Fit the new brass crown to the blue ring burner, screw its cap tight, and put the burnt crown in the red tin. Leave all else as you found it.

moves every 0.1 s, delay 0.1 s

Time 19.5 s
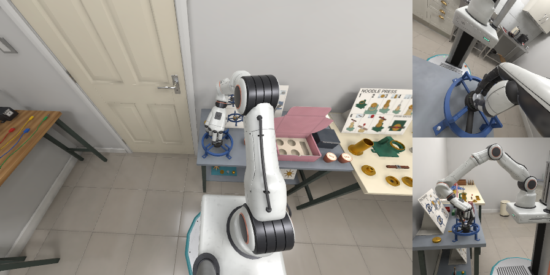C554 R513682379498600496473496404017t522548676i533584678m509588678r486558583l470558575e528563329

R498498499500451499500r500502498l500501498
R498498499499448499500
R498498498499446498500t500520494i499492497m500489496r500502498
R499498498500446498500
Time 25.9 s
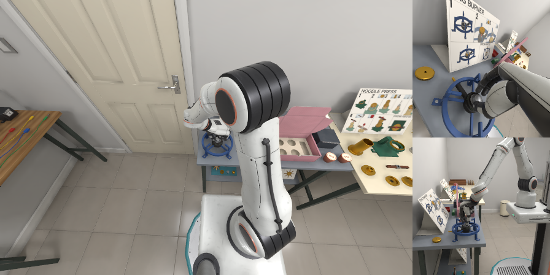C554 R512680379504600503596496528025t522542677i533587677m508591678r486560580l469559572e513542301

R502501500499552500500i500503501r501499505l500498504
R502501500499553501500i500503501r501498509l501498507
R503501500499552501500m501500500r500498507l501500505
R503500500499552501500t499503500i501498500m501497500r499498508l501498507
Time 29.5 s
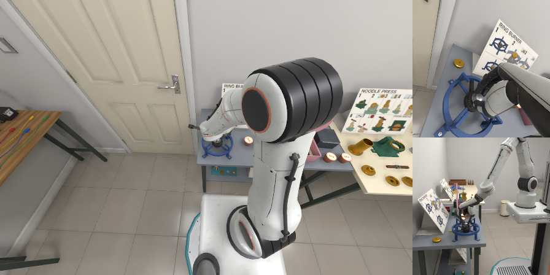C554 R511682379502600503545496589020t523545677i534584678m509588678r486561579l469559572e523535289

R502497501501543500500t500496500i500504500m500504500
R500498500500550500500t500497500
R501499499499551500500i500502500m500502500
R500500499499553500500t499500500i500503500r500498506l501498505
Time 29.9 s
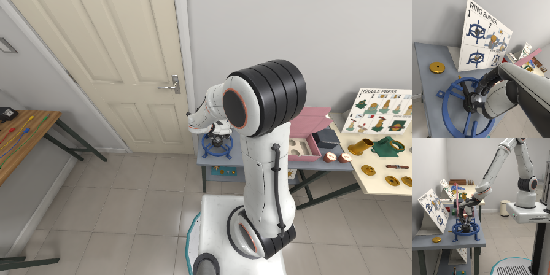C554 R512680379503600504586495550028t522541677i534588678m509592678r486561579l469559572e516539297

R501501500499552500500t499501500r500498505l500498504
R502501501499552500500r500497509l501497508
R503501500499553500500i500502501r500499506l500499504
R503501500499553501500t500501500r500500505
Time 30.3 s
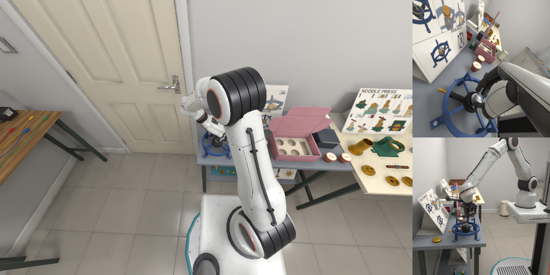C554 R512680379505600500597496474029t522541677i533590678m509592678r486559585l469557577e510551312

R503501500499553501500t500502500i500499500m500497500r500499506l501499505
R503501500500553501500t500506500i500493500m500494500l501499505
R504502500500552501500r500499503
R504502499501553502500t500505500i500494500m500494500
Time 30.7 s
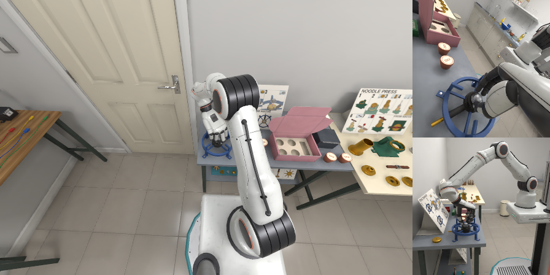C554 R512681379503600497550495413025t522543677i534590678m509589678r486557593l470555583e515562325

R504502499501552502500t500500499i500493499m500499499
R504501499500542502500t500504499i500497499m500497498
R504501500500530502500t501513497i499495498m499493497r500500497l500501498
R503500500501517501500t502521494i498493497m499489496r500500496l501501496
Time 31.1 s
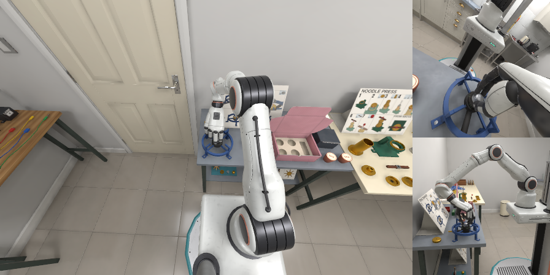C554 R512682379500600495479495402020t521544677i534583678m509588678r486557594l470555584e526564329

Rt503523493i498491497m499487495r500500496
Ri498490497m500486495r500500496l501501496
Rr500500496l501501497
Rr500500496l501501497
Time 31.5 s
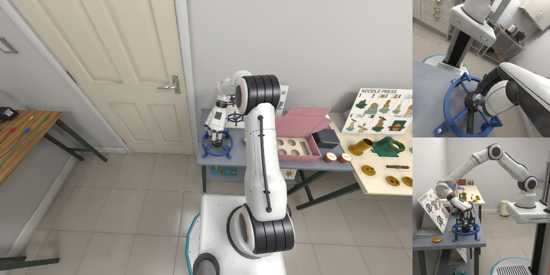C554 R513682379499600496465495407017t521547676i534583678m509587678r486557589l470557580e529563329

R501500500501492500500t502522493r500501496l500501497
R501500500501482500500
R500500500500468500500r500501496l500501497
R500500500500455499500
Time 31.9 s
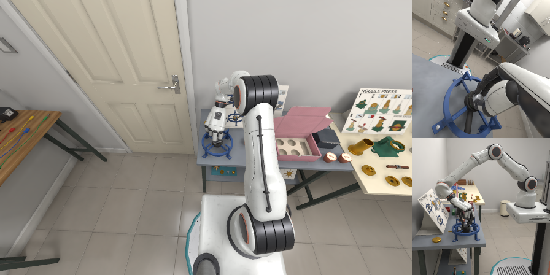C554 R513682379498600496476496403016t522547677i534582678m509587678r486558585l470558576e527563329

R499500499500449499500r499501497l500501497
R499499499500447499500
R499499499500447498500r499502498
R499499498500447498500
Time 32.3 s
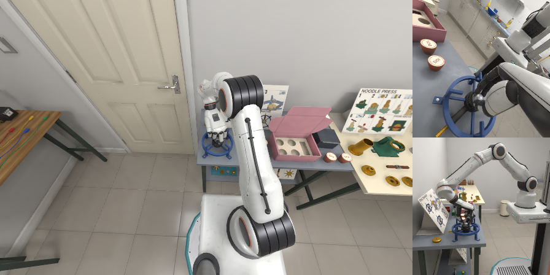C554 R512682379500600496547497412016t522547677i534582678m509586678r486558581l469559573e517562325

R499499498500446498500
R499499498500448498500t500523493r500502499
R500499498500446499500
R500499497500447499500
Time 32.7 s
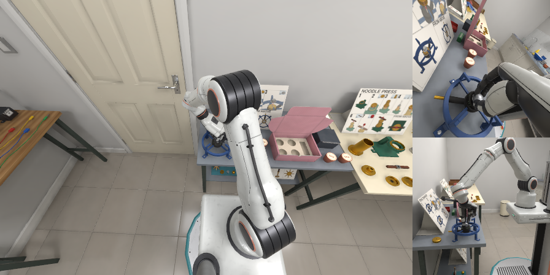C554 R512682379503600499595496470016t523546677i534582678m509586678r486560580l469559573e510552313

R500499497501447499500
R501499498501446499500
R501499498500448499500
R501499498500451500500t500521493i499494497m499490495
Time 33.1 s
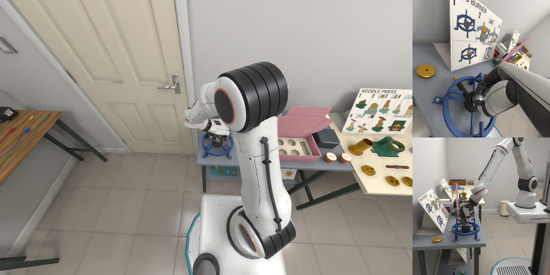C554 R512682379503600502588496548017t522546677i533581678m509585678r486561580l469559573e515540298

R501499497501459500500t500510497i499497499m500495498
R501499497501472500500t500500499i500501500m500501500
R501499498501491500500t500499500i500501500
R501499498501508500500t499498500i500501500m500501500
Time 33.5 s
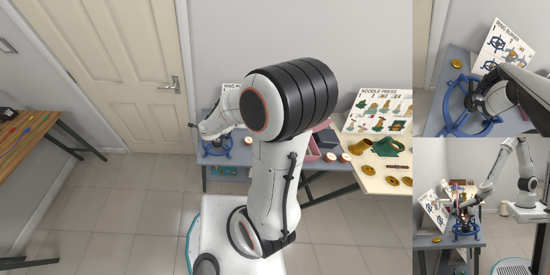C554 R511682379502600504545496589018t523545677i534583678m509586678r486561580l469559573e523535290

R501498500501526500500t499498500i500501500m500502500
R501497501501541500500t499496500i499503500m500504500
R501498500500549500500t499496500i500508500m500505500r500497504l501497504
R500499500499551500500i500507500r500495506l501496505
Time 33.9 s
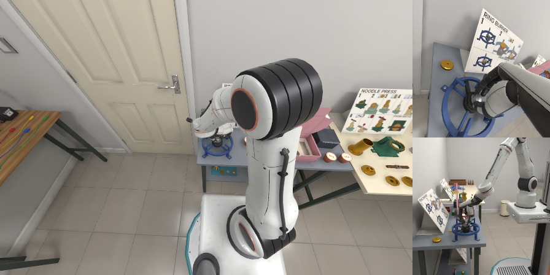C554 R512681379503600505573495568025t522541677i534585678m509589679r486561580l469559573e518537293

R500500500499552500500t499501499m500501499r500499507l500499506
R501500500499553500500i500501500r500499504l500499504
R502501500499552500500t500502500r500500503
R502501500499552501500r500500503l500500502
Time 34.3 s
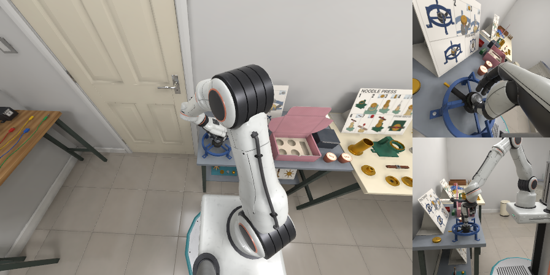C554 R512680379505600502600495497030t521540676i534592678m509592678r486558587l469557579e511547307

R502501500499552501500r500500503l501500502
R503500500499552501500r500500505l501500505
R504501500500553501500t500505500i500495500m500495500
R504502500500552502500
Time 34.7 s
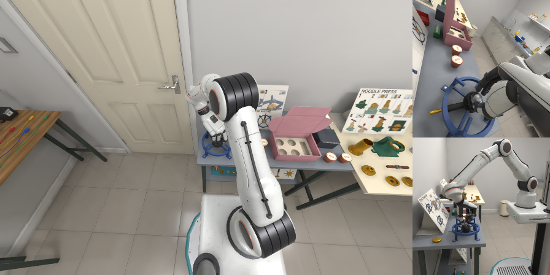C554 R512681379504600497568495427030t522541677i534592678m509592678r486557591l470556582e513559322

R504502500500552502500t500505500i500495500r500500501
R504502499500552501500t500500499i500495500m500495500
R504501499501544501500i500495500m499500500
R503500499501532502500t500499500i500495500
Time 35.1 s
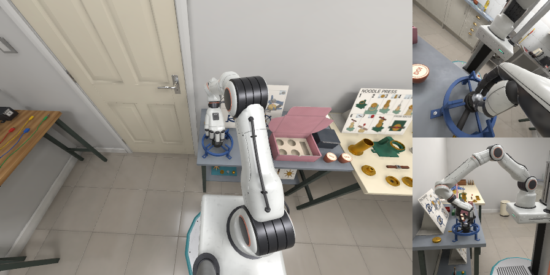C554 R512682379501600495496495400021t521544677i534586678m509587678r486557594l470556585e523565329

R503501500501518502500i500495500
R502501500501508501500t501505499i499498499m500496499l500500499
Rt501513496i498494497m500492497r500500496l500500496
Rt502521493i498491496m500488496l501500496
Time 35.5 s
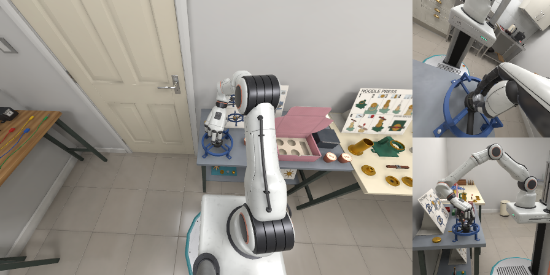C554 R512682379499600495464495407020t521544677i534582679m508588678r486557594l470556585e529563329

Rt502520494i498489496r500500496l501501496
R501500500501494500500i498488496r500500496l501501496
R502500500501485500500t501519494r500500496
R501500500501471500500r500501496l501501497
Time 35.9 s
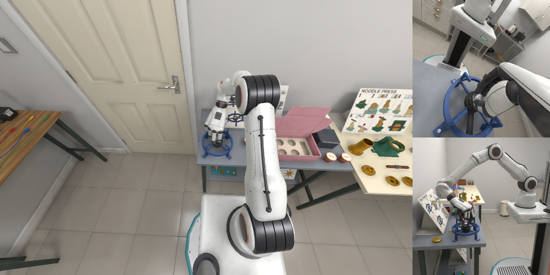C554 R512682379498600496467495406017t522546676i534583678m509586677r486557589l470556580e528563329

R500500501500457500500r500501496l500501497
R500500500500449499500
R499500500501446499500r499501496l500501497
R499499500501446499500
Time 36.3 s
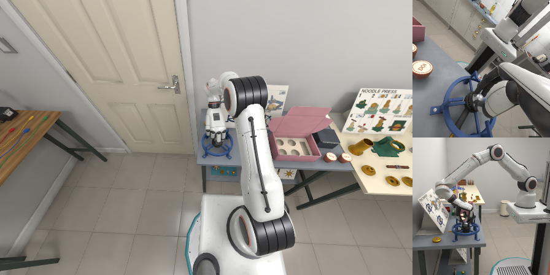C554 R512682379499600496524496403017t522546676i534582678m509586678r486558584l470558576e520564327

R499499499500447498500t500520494r499501497l500501497
R499499499500446498500
R499499498500446499500t499520494r500502498l500501499
R499499498500446499500
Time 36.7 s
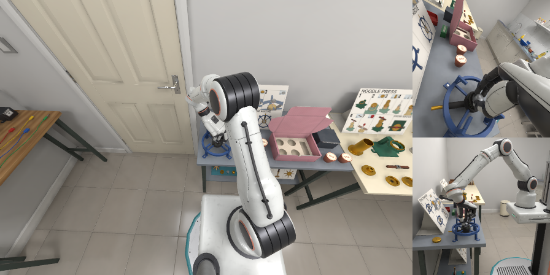C554 R512682379503600498586497448017t523546676i534582678m509586678r486559580l469559573e511556318

R500499498500447499500
R500499498501447499500
R500499497501447499500
R500499497500447499500
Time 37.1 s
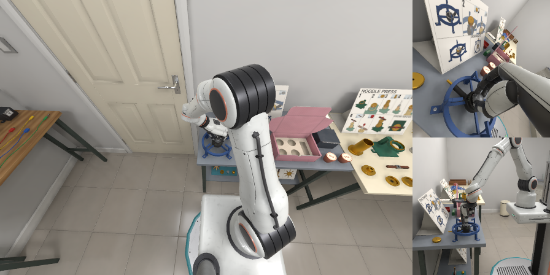C554 R512682379503600501597496525017t522545676i534582678m509585677r486560579l469560572e512544303

R501499498500449499500
R501499497501457500500t500510497i499495498m500495498
R501499496501469500500t500501500i500501500m500501500
Rt500499500i500501500m500501500
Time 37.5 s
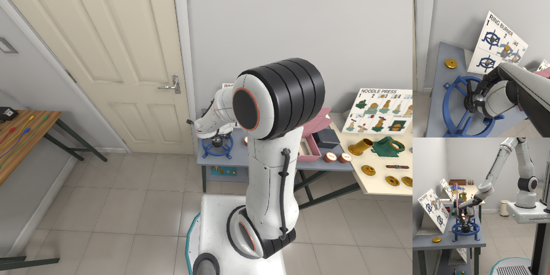C554 R512682379502600504555496583017t522545676i534582678m509585677r486560579l469560572e521536291

R501499498500504500500t499498500i500502500m500501500
R501498500500523500500t499498500i500502500m500502500
R501497501501538500500t499497500i500502500m500503500
R501498501500547500500t500497500i500503500m500503500
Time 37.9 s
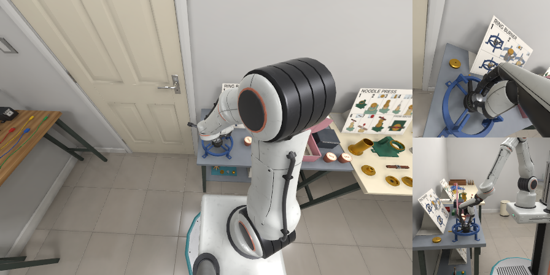C554 R512681379502600504558495582022t522543676i534585678m509588678r486560579l469560572e521536291

R501498500499551500500
R500499500499553500500t500499500i500505500m500501500r500499502l501498503
R500500500499553500500t500501500m500501500r500499505l501497504
R502500500499552500500r500496507l501497508
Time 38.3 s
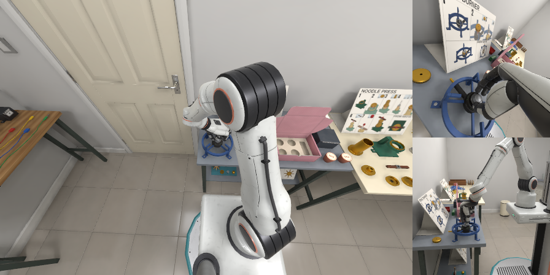C554 R512680379504600502598496521028t522540676i534588678m509591678r486560580l469559573e512543302

R502500500499552500500r500498509l500499505
R503500501499553501500r500500506l500499504
R503501501499552501500r500501505l500500502
R504501500500552501500t499505500i500494500m500495500r500500504l501499505
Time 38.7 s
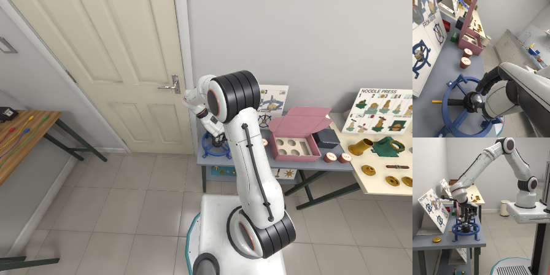C554 R512680379504600498583496445029t522541677i534591678m509591678r486557590l469556580e511556318

R504501500500552501500
R504501500500551501500i499494500m500495500
R504502499500552501500t500499500i499494500m500495500
R504502499501547502500i500494500m500499500
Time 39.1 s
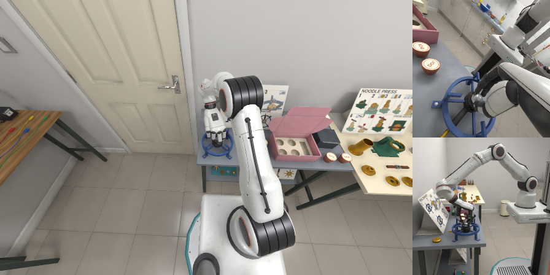C554 R512681379502600496520495402021t521544677i534585678m509587678r486557594l470555585e520564328

R504501499501534502500t501505499i500498499m500498499
R504501500501522501500t502515497i499496498m500495498r500500497l500501497
R503501501501509501500t502522494i498492496m499490496r500500496l501501496
Rt502523493i498490496m499488495r500500496
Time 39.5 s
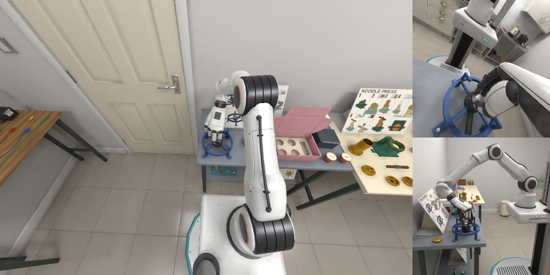C554 R512681379499600495467495406019t521545677i534582678m509587678r486557593l470555584e528563329

Ri498489496m499487495r500500496l501501496
R502500500501500500500r500500496
R502500500501496500500r500500496l501501497
R501500500501487500500r500501496l500501497
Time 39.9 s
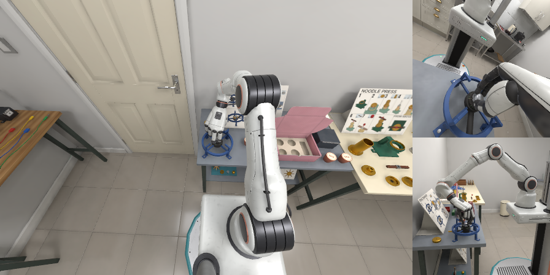C554 R513682379498600495465495407016t521547676i534581677m508587678r486557588l470557579e529563328

R501500499500474500500
R500500500500460499500r499501496l500501497
R500500500500450499500
R499500499500447499500t500521493i498491497r499501497l500501497
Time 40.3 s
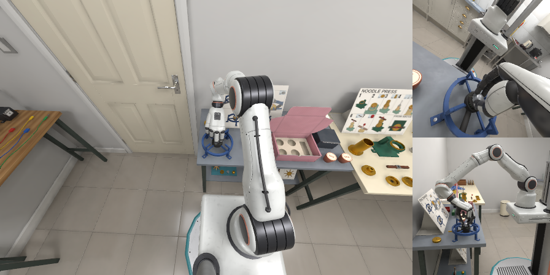C554 R512682379499600496501496400016t522546676i534581677m508586678r486558583l470558576e523564328

R499500499500447499500
R499500499500446498500t499522493r500502498l500501498
R499499498500447498500
R499499498500447499500
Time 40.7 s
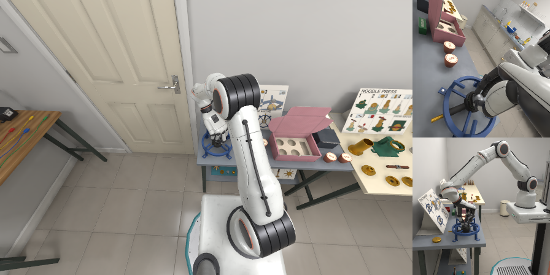C554 R512682379502600497571497430016t522546676i534581677m508585678r486559580l469559573e513559321

R500499497500447499500r500502499
R500499497500446499500
R500499497500447499500
R501499497500447499500
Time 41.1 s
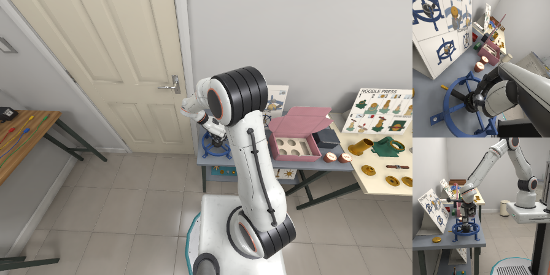C554 R512682379503600500600497502016t522546677i534581677m508585678r486561579l469560572e511547307

R501499497500447499500t498522492i498492497
R501499497501449499500
R501500497501455500500t498514496i499495498m500493497
R502500497500467500500t500503500i500499500m500499500
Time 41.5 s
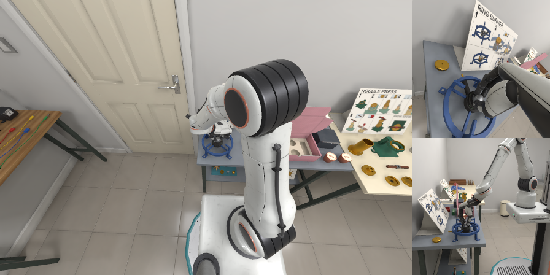C554 R512682379503600503569496572016t522546676i533580677m508585678r486561579l469560572e519537294

R502500497500483500500t500499500i500501500m500501500
R502499498501501500500t500499500i500502500m500502500
R502499499501519500500t499498500i500502500m500502500
R501498500501535500500t500498500i500502500m500503500
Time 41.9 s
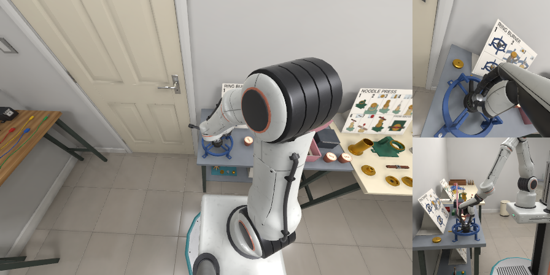C554 R512681379502600504547495588020t523544677i534583678m508587678r486561579l469560572e523535290

R501497500500546500500t499497500i500507500m500504500r500498503l501498503
R501497500499551500500t499497499i500507500r500498505l500498505
R500499500499552500500t499498499m501502500r500497510l501497508
R500500500499552500500t500501500l501498507
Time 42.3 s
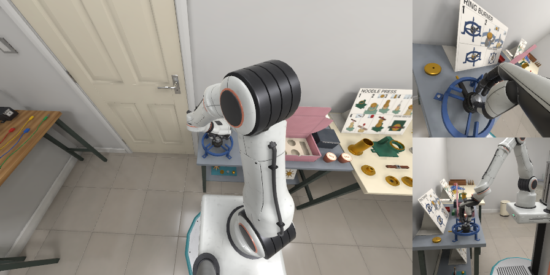C554 R512680379503600503590495543029t522540677i534589678m508591678r486559582l469558575e515540298

R501500500499553500500t500502500r500500505l500500504
R502501500499552501500r500500503l500500502
R503501500499552501500r500500503l500500503
R503500500499552501500l501500502
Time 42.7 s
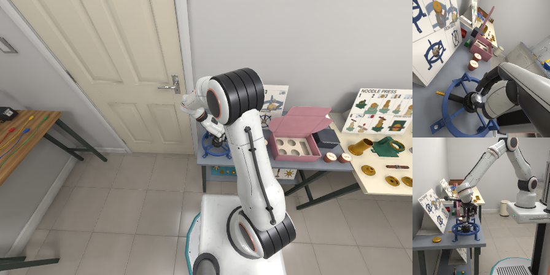C554 R512680379504600500594496466029t522541676i534591678m509591678r486558590l469557581e510552313

R503500501500552501500t500503500i500497500m500496500r500499503l501499503
R504501500500552501500t500504500i500496500m500495500
R504502500500551501500t500504500i500496500m500495500
R504502499500553502500t500499500i500496500m500495500
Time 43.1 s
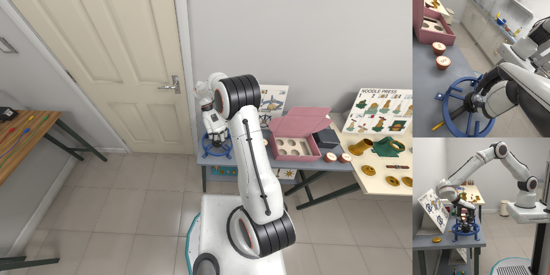C554 R512681379503600497543496410024t522543676i534589678m509588678r486557594l470555585e516562325

R504501499501549502500i500496500m500499500
R504501499501537502500t500499500i500496500
R503501500501524501500i500495500
R503501500501512501500i500495500
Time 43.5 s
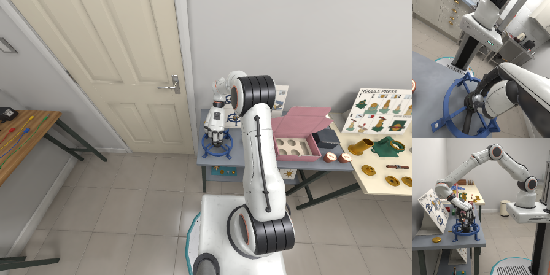C554 R512681379500600495475495403022t521542677i534584678m509587678r486557594l470555585e527563329

Ri499495500
R502501501t500503499i499499499m500498499
Rt501512497i498496498m499494497r500500497l500501497
R502501501501497500500t502520495i498492497m499490496r500500496l501500496
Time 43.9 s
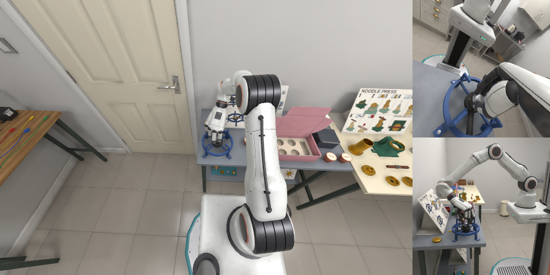C554 R513681379498600495464495407021t521542677i534581678m509588678r486557594l470555585e529563328

R502500500501488500500t502526492i497487495m499486495r500500496l501501496
R501500500501477500500r500500496l501501496
R500500500501463500500i497486495m500486495r500500496l501501496
R500500500500452499500r499500496
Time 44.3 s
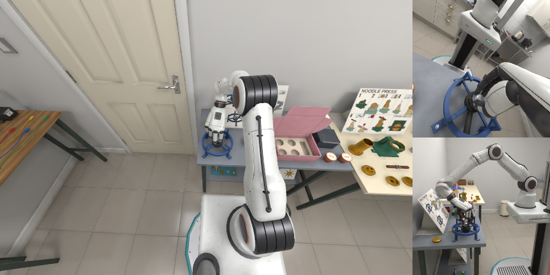C554 R513682379498600496481496402016t523546676i533581678m508586678r486557589l470556580e526563328

R499500500500448498500t500525492r499501496l500501497
R499500500500447498500i498487495m499488495r500501496l500501497
R499500499500447499500
R499499499500446499500t499526491r500501496l500501497
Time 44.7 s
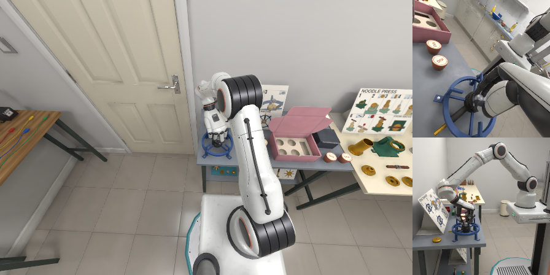C554 R513682379501600497553496415016t524546676i533580678m509585678r486558584l470558576e515561324

R499499498500446499500
R499499498500446499500
R499499497500447499500t498525491r499502499l500501499
R500499497501447499500
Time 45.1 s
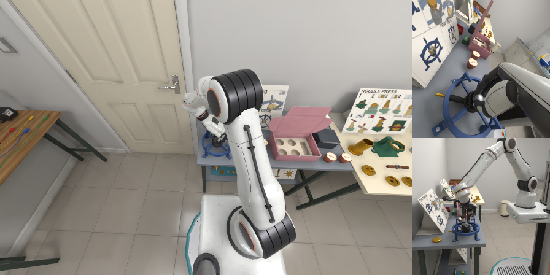C554 R512682379503600499598497479015t524546676i534580678m508585678r486558581l469559573e510551312

R501499497501447499500
R501499497500447499500r500502499
R501499497500449499500
R501499497501452499500t498518495i498491497m500492497r500501499
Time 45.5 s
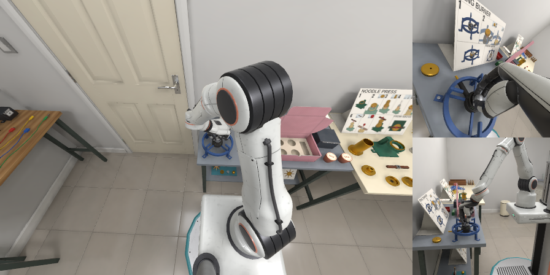C554 R512682379503600502584496554015t523546676i534579678m508585677r486560580l469559573e516540297

R502500496501464500500t499505499i499498499m500498499r500499500
R502500497500479500500t500499500i500501500m500501500
R502500497500498500500i500502500m500501500
R502499499501515500500t499498500i500501500m500502500
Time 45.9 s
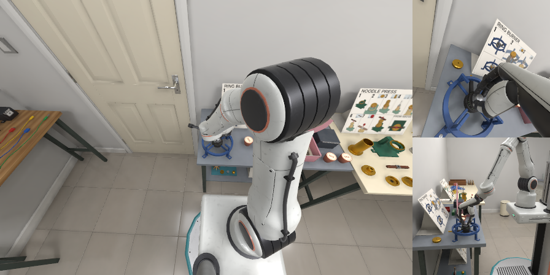C554 R512682379502600504544495589018t524545676i534581678m508586678r486560580l469559572e523535290

R502497500501532500500t499498500i500502500m500502500
R502497500500545500500t499496500i500506500m500505500r500499502l500499502
R500497500499551500500t499497500i499509500r500499505l501498505
R500499500499553500500t498497500m501503500r500499505l501496506
